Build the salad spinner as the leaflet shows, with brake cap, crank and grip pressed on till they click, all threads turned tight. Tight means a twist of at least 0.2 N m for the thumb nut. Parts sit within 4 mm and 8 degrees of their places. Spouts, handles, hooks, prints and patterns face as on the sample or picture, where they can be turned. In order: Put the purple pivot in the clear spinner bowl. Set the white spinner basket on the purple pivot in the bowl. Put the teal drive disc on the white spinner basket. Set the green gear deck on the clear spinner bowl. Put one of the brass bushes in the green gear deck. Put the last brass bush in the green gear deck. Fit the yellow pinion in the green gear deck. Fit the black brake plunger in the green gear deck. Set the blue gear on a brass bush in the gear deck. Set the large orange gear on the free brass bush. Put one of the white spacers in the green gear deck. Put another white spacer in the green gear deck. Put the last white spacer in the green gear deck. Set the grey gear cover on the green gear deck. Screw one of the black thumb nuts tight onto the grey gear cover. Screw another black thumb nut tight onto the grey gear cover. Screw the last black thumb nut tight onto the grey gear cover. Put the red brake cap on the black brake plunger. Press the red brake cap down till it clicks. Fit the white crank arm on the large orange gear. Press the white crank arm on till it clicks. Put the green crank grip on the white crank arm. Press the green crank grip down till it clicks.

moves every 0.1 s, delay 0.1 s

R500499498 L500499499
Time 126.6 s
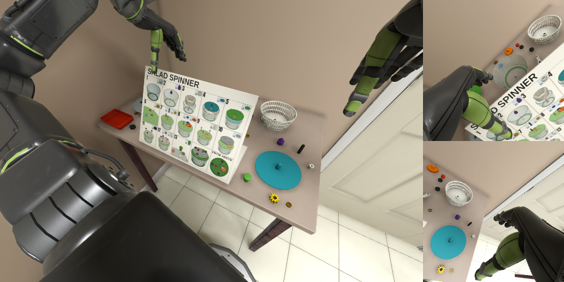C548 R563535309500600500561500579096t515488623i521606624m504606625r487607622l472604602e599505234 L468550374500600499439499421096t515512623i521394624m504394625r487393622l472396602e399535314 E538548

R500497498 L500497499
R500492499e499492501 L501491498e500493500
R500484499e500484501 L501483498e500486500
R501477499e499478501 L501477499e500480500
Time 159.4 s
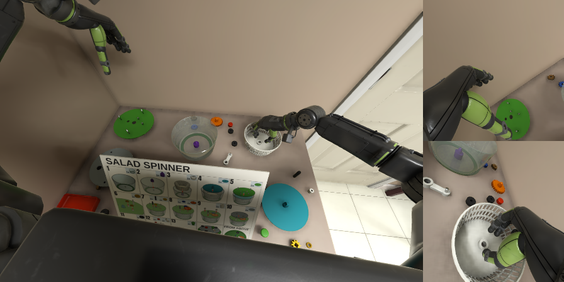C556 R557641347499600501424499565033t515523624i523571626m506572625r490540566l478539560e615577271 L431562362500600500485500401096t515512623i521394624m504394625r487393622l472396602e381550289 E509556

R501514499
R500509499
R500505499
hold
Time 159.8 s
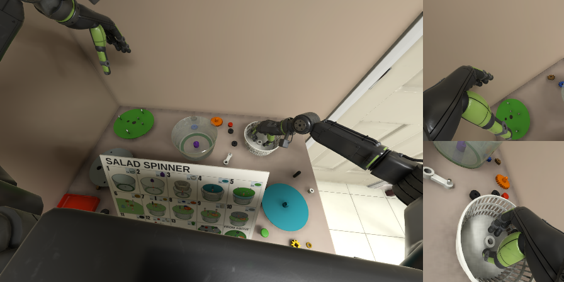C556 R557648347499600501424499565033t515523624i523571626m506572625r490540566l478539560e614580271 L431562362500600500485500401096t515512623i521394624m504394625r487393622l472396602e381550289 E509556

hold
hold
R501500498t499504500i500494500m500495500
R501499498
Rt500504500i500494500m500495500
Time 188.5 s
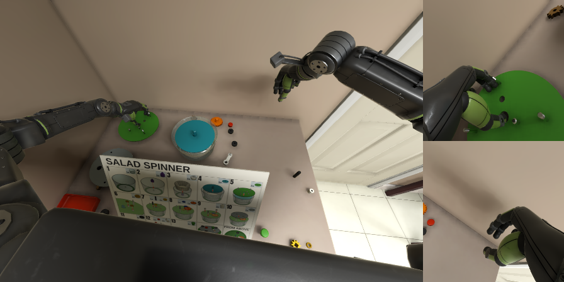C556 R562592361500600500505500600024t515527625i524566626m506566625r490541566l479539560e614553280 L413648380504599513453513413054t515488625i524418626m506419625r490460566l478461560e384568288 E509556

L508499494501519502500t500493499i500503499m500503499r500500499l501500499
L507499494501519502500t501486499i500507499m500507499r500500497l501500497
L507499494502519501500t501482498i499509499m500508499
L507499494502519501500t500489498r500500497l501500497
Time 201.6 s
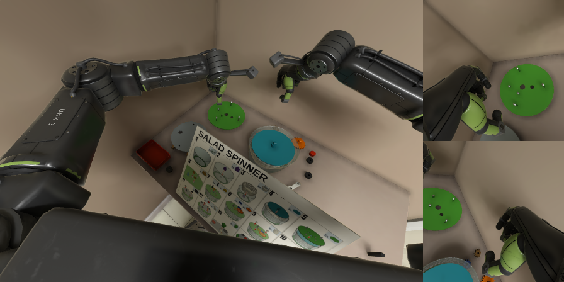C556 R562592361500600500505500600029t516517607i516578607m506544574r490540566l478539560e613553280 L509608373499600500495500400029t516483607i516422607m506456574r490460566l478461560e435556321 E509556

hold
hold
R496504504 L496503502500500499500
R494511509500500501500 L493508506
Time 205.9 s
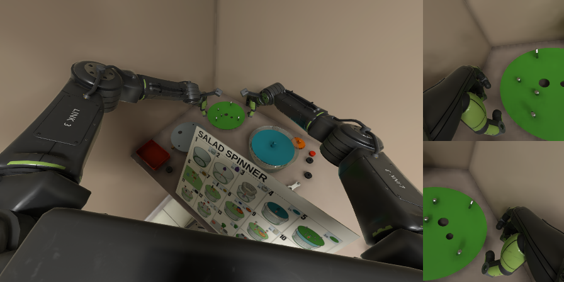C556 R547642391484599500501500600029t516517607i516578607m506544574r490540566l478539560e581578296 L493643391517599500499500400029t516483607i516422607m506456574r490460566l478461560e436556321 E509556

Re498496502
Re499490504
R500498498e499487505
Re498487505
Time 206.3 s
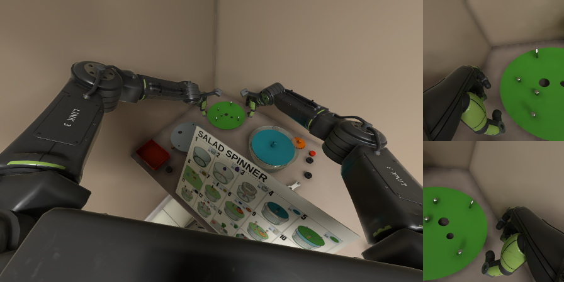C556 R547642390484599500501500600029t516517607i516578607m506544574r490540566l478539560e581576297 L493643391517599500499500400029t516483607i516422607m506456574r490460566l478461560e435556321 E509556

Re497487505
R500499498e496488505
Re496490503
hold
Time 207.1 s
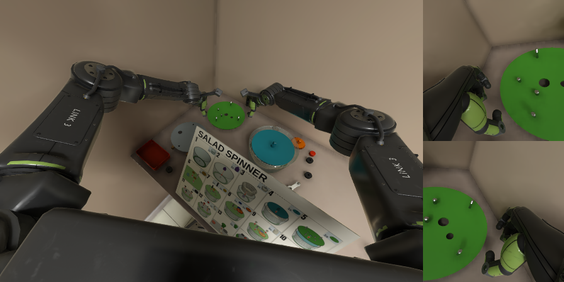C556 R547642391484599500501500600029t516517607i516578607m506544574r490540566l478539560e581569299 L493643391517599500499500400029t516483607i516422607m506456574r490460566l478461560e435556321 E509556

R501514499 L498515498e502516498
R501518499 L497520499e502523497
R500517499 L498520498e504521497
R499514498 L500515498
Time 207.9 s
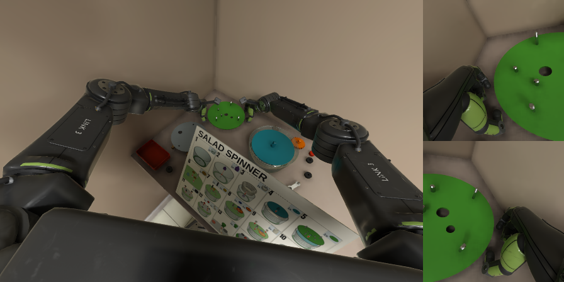C556 R547653391483599500501500600029t516517607i516578607m506544574r490540566l478539560e574577299 L492654391517598500499500400028t516483607i516422607m506456574r490460566l478461560e437566321 E509556

hold
R498500498 L502501499t500501500
R496499498t500499500 L504499499500500501500
R495498498 L505499498
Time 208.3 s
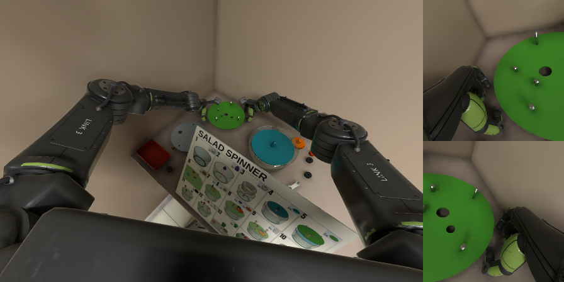C556 R547653391483599500501500600029t516517607i516578607m506544574r490540566l478539560e574577299 L493654391517599500499500400029t516483607i516422607m506456574r490460566l478461560e437566321 E509556

R495498498 L505499498
R496498498 L504499498t500501500
R496498498 L503499498
R497499498 L503499498
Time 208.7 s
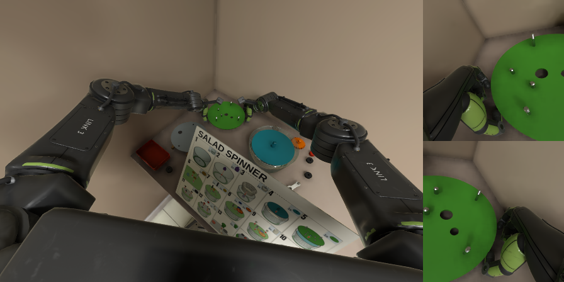C556 R545653391483599500501500600030t516516607i516578607m506544574r490540566l478539560e574576299 L494654391516599500499500400029t515483607i516422607m506456574r490460566l478461560e439566320 E509556

R497499498500500502500 L503499498500500499500
R497498498500500507500 L502499498500500493500
R498498498500500513500 L501498498500500487500t503502500
R498497497501500516500t502500500i500499500 L500497498500500484500
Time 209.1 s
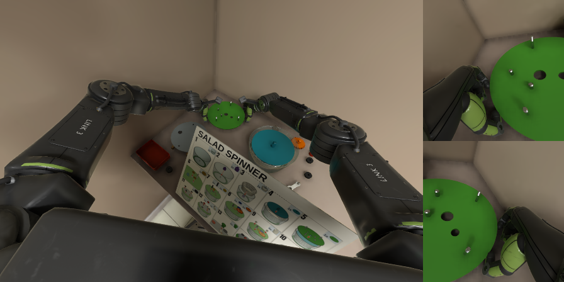C556 R544653391476597500501501600030t515516607i516578607m506544574r490540566l478539560e574577299 L495654391523597500499500400029t514483607i516422607m506456574r490460566l478461560e438566320 E509556

R499496497501500517500 L500496499500500483500
R499494498501500515500t503500500 L501495499500500484500t503501500
R499493498500500512500 L501492498500500488500t503501500
R498488497500500507500 L501488498500500493500t504500500
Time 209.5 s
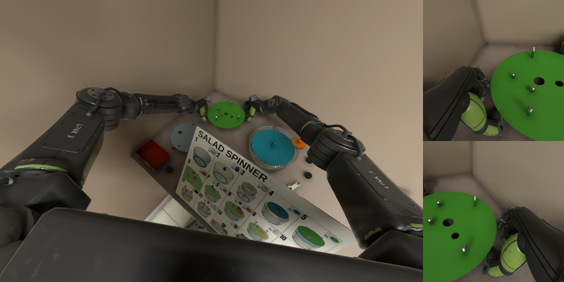C556 R544651391456590500501500600029t515516607i516578607m506544574r490540566l478539560e575583296 L495652391544590499499500400030t515484607i516422607m506456574r490460566l478461560e430570318 E509556

R499483497 L502483498e497491502
R500476497501501501500 L504478498e498485503
R501474496e521483499 L505474498501501500500e499482504
R502474494500502500500t503499500e521481499 L507474498500502500500e502481503
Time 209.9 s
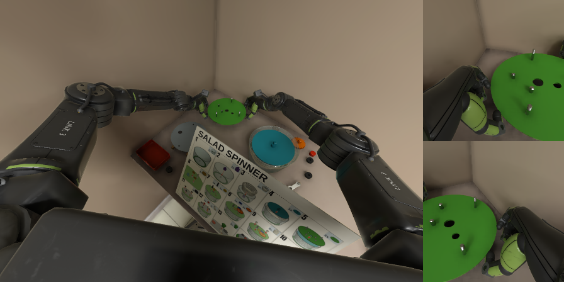C556 R545644391452588501502500600029t516517607i516578607m506544574r490540566l478539560e581581295 L496645391548588499498500400030t516484607i516422607m506456574r490460566l478461560e427566318 E509556

R503475492500503500500i500499500e521482497 L508476498500503500500e504482504
R504477491500504501500 L509477498500504500500
R505478491500504501500 L510478498500504500500
R506478491500505500500 L512478498500505500500
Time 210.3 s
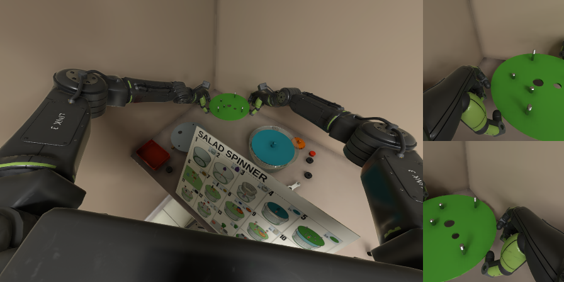C556 R547635388452587503506500600030t516516607i516577608m506544574r490540566l478539560e591573293 L498636391548588497493500400030t516484607i516422607m506456574r490460566l478461560e426559319 E509556

R507478490500505500500t502500500 L513478497500505501500t503500500
R507477489500504500500 L513477496500505501500i500501500
R508478489500504500500 L514478495500505500500
R509477488500505500500i500499500e515482493 L515478495500505500500t502500500
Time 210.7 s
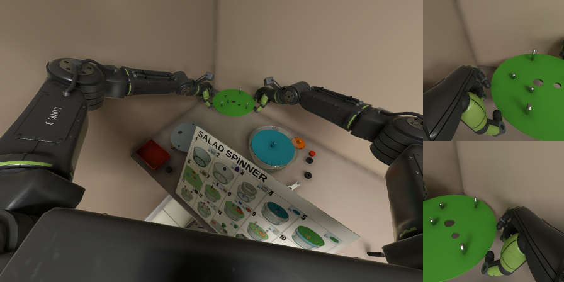C556 R551627385452588507513500599029t516516607i516577608m506544574r490540566l478539560e599566290 L503628390547588493486500401030t516484607i516422607m506456574r490460566l478461560e427553320 E509556

R510478487500505500500e515482492 L516478495500505500500
R512477485500506500500 L519477493500505500500
R515478482500506500500 L521478490500506500500
R518479477500507501500t501500500 L526478487501507500500
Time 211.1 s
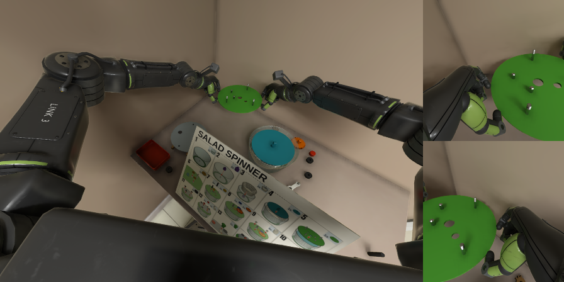C556 R557618379453588511521500598029t516516607i516577608m506544574r490540566l478539560e607558285 L509619389547588490479500402030t516484607i516422607m506456574r490460566l478461560e429551320 E509556

R521481473500508501500 L529482484500508500500i500502500
R523485469500508500500 L531486480500509500500e515494502
R523488466500508500500 L531490477500509500500t501499499
R521492463500508500500t502500500 L531493475500508500500
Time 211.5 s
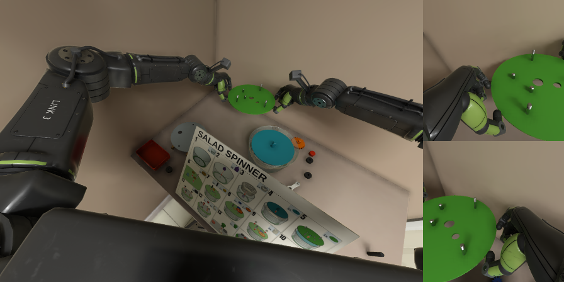C556 R567612368454587516532500595029t516516607i516577608m506544574r490540566l478539560e618555274 L520614382545588485468500405029t517484607i516422608m506456574r490460566l478461560e432548321 E509556

R519496461500508500500 L529496472500508500500
R517498459500508500500 L526497470500509500500
R514499458500508500500 L524499468500509500500
R510500457500508500500 L520501467500509500500t501501500e510497501
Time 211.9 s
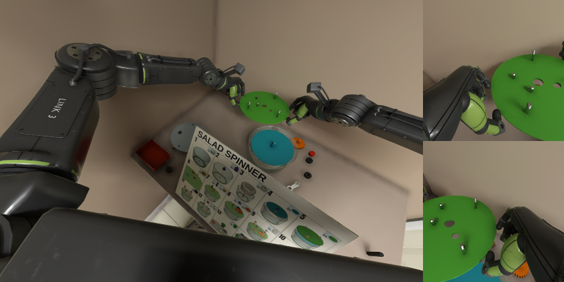C556 R576612352456587521544500590029t516516607i516577608m506544574r490540566l478539560e627555259 L532613372543588479457500410028t516483606i516422608m506456574r490460566l478461560e437547322 E509556

R507500457500508500500e511497467 L518501466500509500500
R505502456500508500500 L515502465500509500500
R502502457500508500500 L513503465500508500500
R499508458500508500500 L511509465500508500500
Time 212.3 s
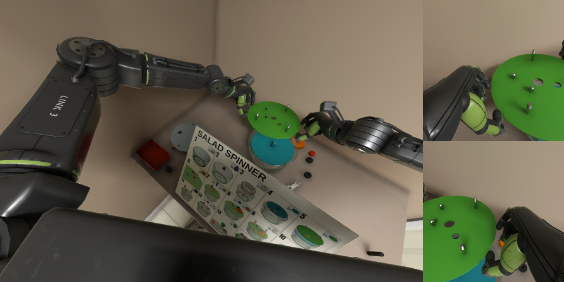C556 R580613334459587527554500584029t516516607i516577608m506544574r490540566l478539560e632554243 L538614358540588474446500416029t516483607i516422608m506456574r490460566l478461560e439545322 E509556

R498510461500507500500 L509511468500508500500
R497514468500505500500t503500500 L507515473500507500500
R497515477500504500500 L505516479500505500500
R497513487500503500500 L503515486500504500500
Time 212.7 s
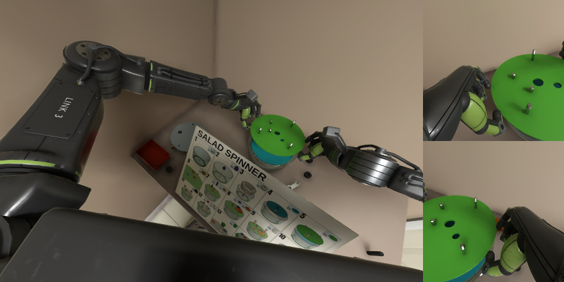C556 R580618319462587530562500579029t516516607i516577608m506544574r490540566l478539560e633555233 L541619348538588471438500421029t516483607i516422608m506456574r490460566l478461560e440547323 E509556

R496510494 L502511492
hold
R497500500 L500501496t500501500
R497498501500500500500 Li500502499
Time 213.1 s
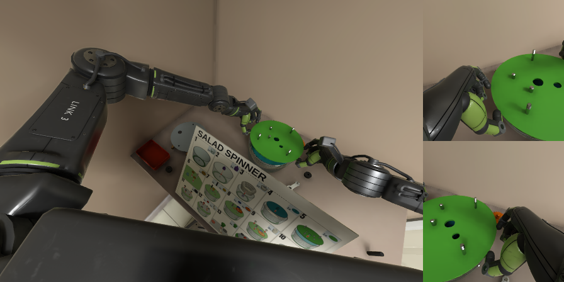C556 R580622316463587531563500577029t516516607i516577608m506544574r490540566l478539560e633556231 L542623345537588470437500423029t516484607i516422608m506456574r490460566l478461560e441550323 E509556

hold
hold
R497501500502500499500t503500499 L500502496502500500500
R496505499503500499500 L499505495503501499500e502502501
R495507498504500499500e500505503 L498507494503501498500e498507500
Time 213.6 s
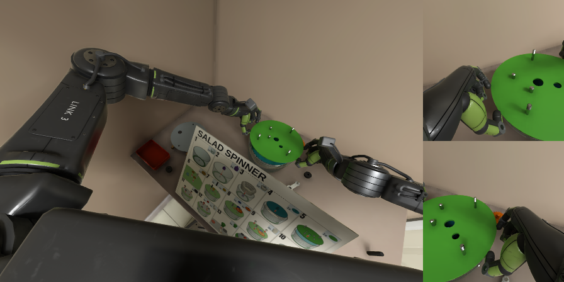C556 R580623316463588531564499577029t516516607i516577608m506544574r490540566l478539560e633557232 L542624345537588471437501422029t516484607i516423607m506456574r490460566l478461560e441550323 E509556

R495506498504500498500e499503506 L499506494503501498500t501500500e495511500
R496503499 Le497508499
L500501496i501502500
L501499496501500500500e501499500
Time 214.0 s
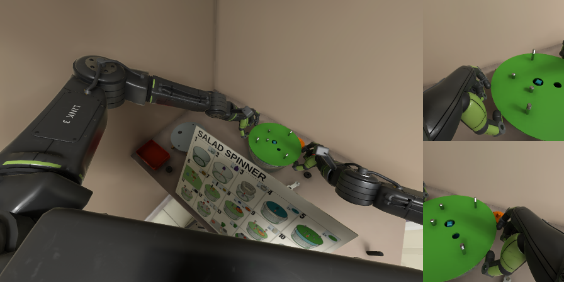C556 R579627315465587535563494577029t516517607i516577608m506544574r490540566l478539560e633558233 L541627345539588473437505423030t516484607i516423607m506456574r490460566l478461560e439554323 E509556

Le501499500
Ri500499499
Lt500499499
Rt503499500 Li500502500
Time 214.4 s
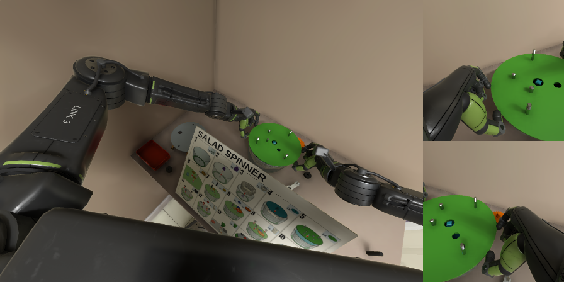C556 R579627315465587535563494577029t516517607i516577607m506544574r490540566l478539560e633558233 L541627345539588474437505422029t516484607i516423607m506456574r490460566l478461560e439554322 E509556

hold
Lt501500500
hold
R497499500i500500501 L500501496i501503500
R497501499501500500500 L500503496501501499500
R497502500 L500503496t501501500
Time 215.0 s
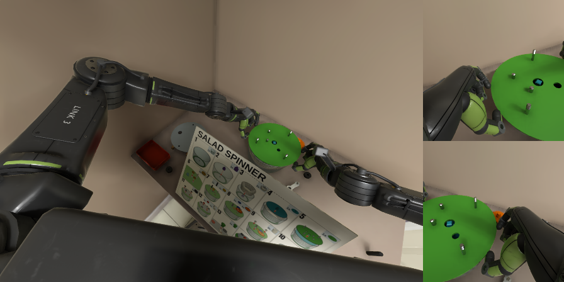C556 R579627315465587535563495577029t516516607i516577607m506544574r490540566l478539560e633558233 L541627344539588474437505422029t516483607i516422608m506456574r490460566l478461560e439554322 E509556

R498502501 L500503497
R498502500 L500503497
R498502500t502499499 L500503497
R499501500 L499502498
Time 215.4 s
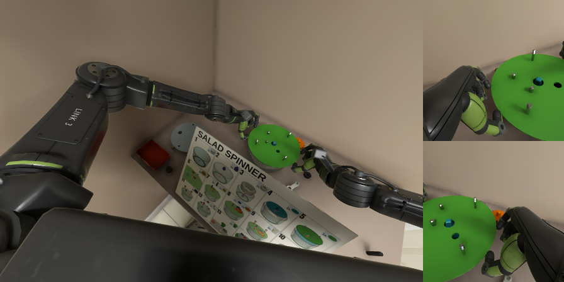C556 R579629315465587535563494577029t516516607i516578608m506544574r490540566l478539560e633559233 L541629344540588475437506423029t516484607i516423608m506456574r490460566l478461560e438557322 E509556

R499500499 L499501499
R499500499 L499501499
Ri500499500
Li500501499
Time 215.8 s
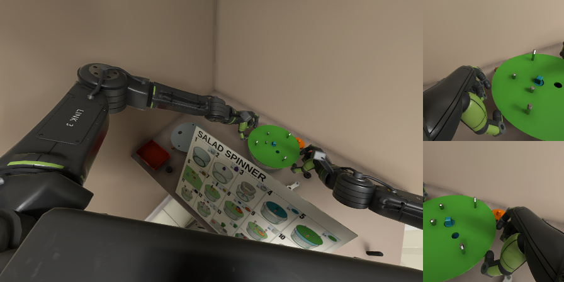C556 R579630315465587536563494577029t517516607i516578608m506544574r490540566l478539560e633559233 L541630344540588475437507423029t516484607i516424608m506456574r490460566l478461560e439557322 E509556

Rt499500500
Rt498500500 Li500499500
Ri500501500
L498499499t499500500i499498501
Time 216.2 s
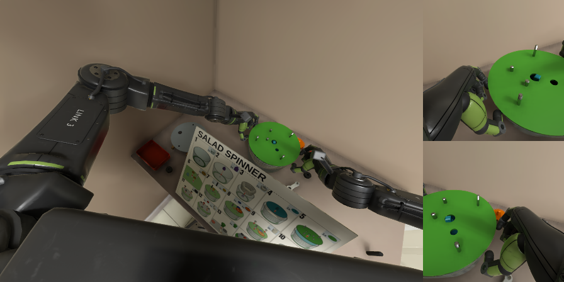C556 R579630315465587536563494577029t517516607i516577608m506544574r490540566l478539560e633559233 L541631344540588475436506423028t517484607i516424607m506456574r490460566l478461560e439557322 E509556

R499499500 L497499499
hold
Li500499500
hold
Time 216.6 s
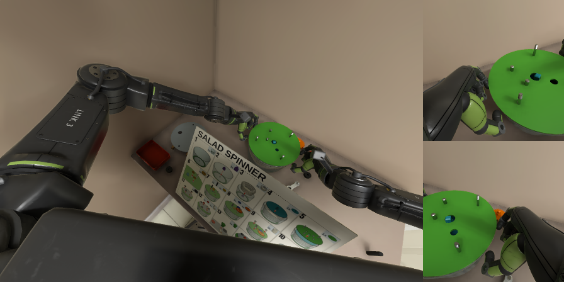C556 R579630315465587536563494577029t516516607i516578608m506544574r490540566l478539560e633560234 L541631344540588475436506423029t516484607i516422608m506456574r490460566l478461560e438557322 E509556

hold
R501499497 L497498501i500500499
R503499495 L494498503
R505499494 L492499505
R506498494 L492499505
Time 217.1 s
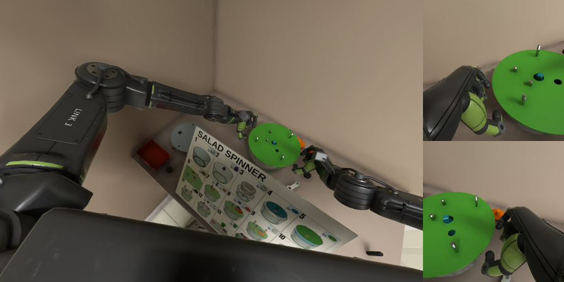C556 R580630314465587536563494577029t516516607i516578608m506544574r490540566l478539560e633559232 L539630345540588475436507423030t516484607i516422607m506456574r490460566l478461560e438557322 E509556

R504495495 L494496503
R501491498 L497492500
R499484499 L499485498
R499477499 L500480498
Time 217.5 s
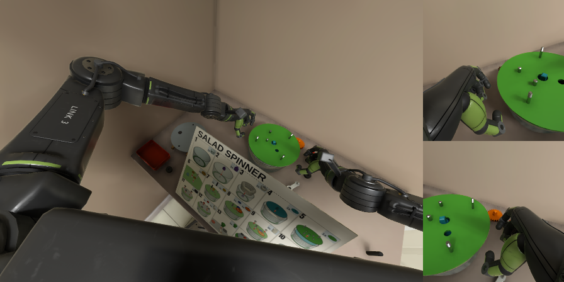C556 R582628313465587536563494577029t516516607i516578608m506544574r490540566l478539560e633557229 L538628347540588475437507423030t516484607i516422607m506456574r490460566l478461560e437554322 E509556

R499471499500500499500 L499475499
R499469499 L499473498e501473499
R499475499 L499477498e502478499
R499483499 L499485498e502486499
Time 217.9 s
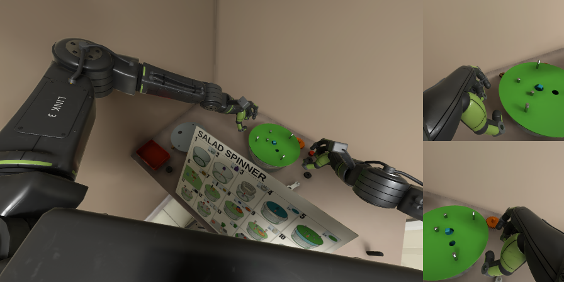C556 R582615313466587536563494577029t516516607i516578608m506544574r490540566l478539560e634554224 L538618347540588475437507423030t516484607i516422607m506456574r490460566l478461560e436545322 E509556

R498490500 L499492499e500492499
L499497499e502497500
R499499500 Le501500500
hold
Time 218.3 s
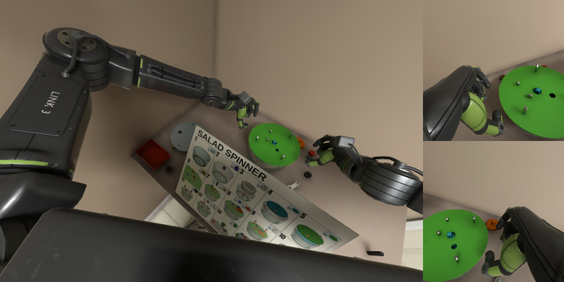C556 R582612313465587536563494577029t516516607i516578608m506544574r490540566l478539560e634553223 L538615347540588475437506423030t516484607i516422607m506456574r490460566l478461560e436541322 E509556

Lt501495500i501506501
L499497499500499501500t502488500i502511501
L499496499501498502500i501512500
L500493498502495503500t500496499i500502499
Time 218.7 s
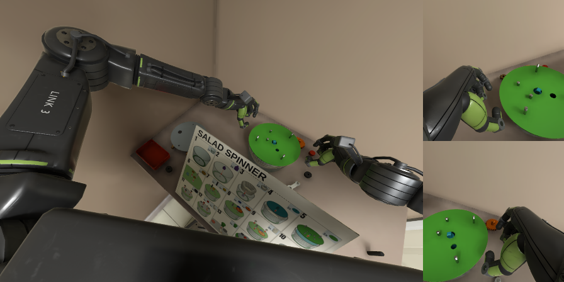C556 R582612313465587536563494577029t516516607i516578608m506544574r490540566l478539560e634553223 L538614347539589475437506422018t517476607i517430608m506456574r490460566l478461560e437541322 E509556

L499491497502492504500t500492496i501509495m500500498r501500498l501499498
L500488496503489506500t500498500i500502500m501500500r501500500l501500500
L501487494504488507500t500498499i501508498m500500499r500500499l501500499
L502489492504487508500t502487494i503516493m500500497r500500497l500500498
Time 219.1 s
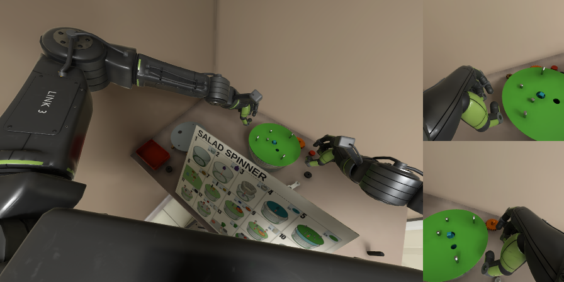C556 R582612313465587536563494577029t516516607i516578608m506544574r490540566l478539560e634553223 L538611346535592483447505415008t517469605i518437606m506457573r490460566l479461559e436541322 E509556

L503492489503486509500t500499500i500502500m500500501r499500500l500500501
L504494487503486509500t500504502i498492504m500500502r500500502
L505497485502487509500r500500502
L504498485502487509500t500504502
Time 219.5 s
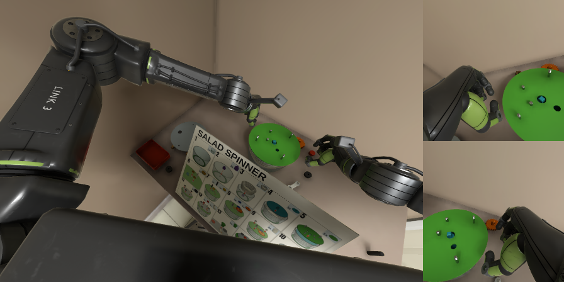C556 R582612313465587536563494577029t516516607i516578608m506544574r490540566l478539560e634553223 L539608342525597494465503406005t517468605i518438607m506457574r490460566l479461560e444537322 E509556

L504499485501487509500
L504500485501487509500e536490494
L505501485501487509500e536493493
L504502487500487509500e531505495
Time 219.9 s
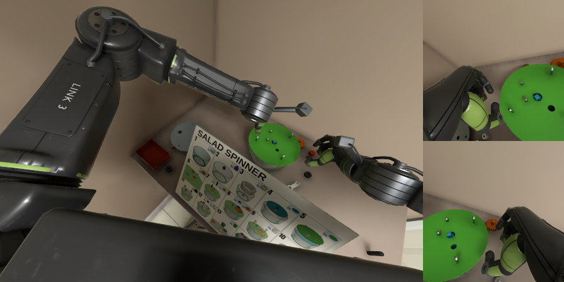C556 R582612313465587536563494577029t516516607i516578608m506544574r490540566l478539560e633553223 L541608336512599500484502401009t517470606i518435608m506457574r490460566l479461560e457534320 E509556

L503504489499488508500e525515497
L501504493499491507500e518516498
L500504496500494504500e513512498
L499502498500497502500e506506499
